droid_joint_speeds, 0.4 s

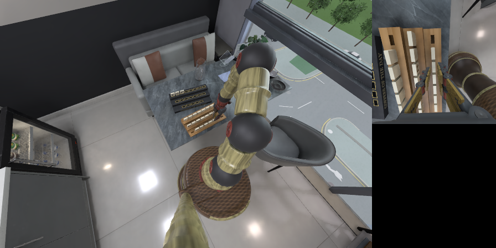R joints 29 21 43 98 0 18 -131, 443 -230 89, 0 0 -100, -98 -20 0, 19. Torso joints 255. Base. Camera 36 169 1018, 41 -13 -90, -31 -95 0

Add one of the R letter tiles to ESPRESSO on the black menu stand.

[0.00, 0.02, 0.01, -0.02, 0.00, -0.02, 0.00, 0.86, 0.000, 0.000, 0.000, 0.000]
